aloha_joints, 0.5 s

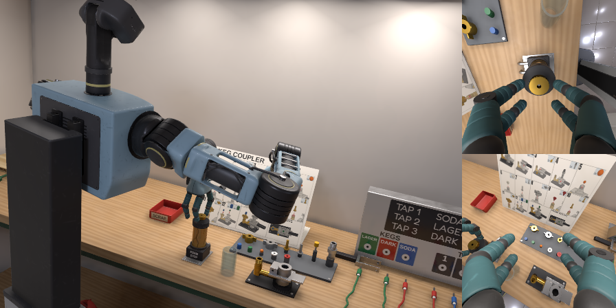R joints 31 75 -36 112 -95 52 -103, 522 -274 1135, 49 42 -76, 65 -76 0, 72, tips 19 -44 131, 19 44 131, -19 44 131, -19 -44 131. L joints 64 2 -85 82 64 -90 87, 407 -75 1016, 0 0 -100, -99 -15 0, 41, tips 18 29 131, 19 -29 131, -19 -28 131, -19 28 131. Torso joints 882. Base. Camera -719 -968 1730, 78 54 -33, 60 -79 11
[1.121, 0.038, -1.492, 1.424, 1.115, -1.564, 1.520, 0.37, 0.018, 0.029, 0.131, 0.019, -0.029, 0.131, -0.019, -0.028, 0.131, -0.019, 0.028, 0.131, 0.543, 1.302, -0.631, 1.958, -1.665, 0.903, -1.798, 0.64, 0.019, -0.044, 0.131, 0.019, 0.044, 0.131, -0.019, 0.044, 0.131, -0.019, -0.044, 0.131, 0.882, 0.000, 0.000, 0.000]

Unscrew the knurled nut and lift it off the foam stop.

[1.230, -0.020, -1.591, 1.300, 1.239, -1.470, 0.187, 0.37, 0.018, 0.029, 0.131, 0.019, -0.029, 0.131, -0.019, -0.028, 0.131, -0.019, 0.028, 0.131, 0.543, 1.303, -0.630, 1.959, -1.664, 0.904, -1.797, 0.64, 0.019, -0.044, 0.131, 0.019, 0.044, 0.131, -0.019, 0.044, 0.131, -0.019, -0.044, 0.131, 0.881, 0.000, 0.000, 0.000]
